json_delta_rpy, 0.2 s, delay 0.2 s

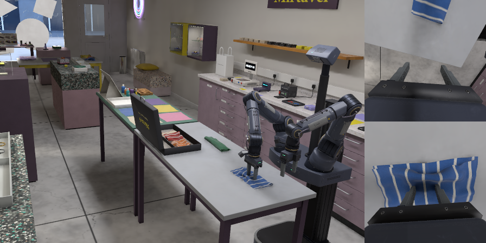R 468 27 866, 0 0 -100, 0 -100 0, 50. L 443 284 1001, 0 -1 -100, -98 -18 0, 82. Base. Camera 1681 1518 1774, -43 -85 -30, -90 44 4

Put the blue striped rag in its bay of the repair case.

{"right": {"position": {"x": 0.2, "y": 0.0, "z": -0.4}, "rotation": {"roll": -0.1, "pitch": -0.1, "yaw": -0.1}}}
